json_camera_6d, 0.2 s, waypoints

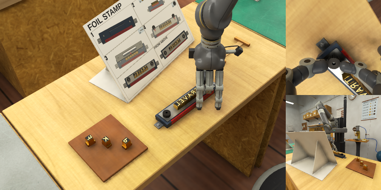R 217 -39 1192, 6 69 72, -4 72 -69, 20, tips 0 -22 157, 30 96 176, 0 22 159, -30 96 176. Camera 882, -7 -69 -72
{"arm": {"position": [0.217, -0.039, 1.192], "rotation": [0.997, -0.009, -0.072, -0.043, 0.725, -0.688], "gripper": 0.020, "thumb": [0.000, -0.022, 0.157], "index": [0.030, 0.096, 0.176], "middle": [0.000, 0.022, 0.159], "ring": [-0.030, 0.096, 0.176]}}

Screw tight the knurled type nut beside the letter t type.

{"arm": {"position": [0.217, -0.037, 1.194], "rotation": [0.850, -0.417, 0.321, 0.523, 0.596, -0.610], "gripper": 0.025, "thumb": [0.000, -0.024, 0.158], "index": [0.030, 0.095, 0.176], "middle": [0.000, 0.024, 0.159], "ring": [-0.030, 0.096, 0.176]}}
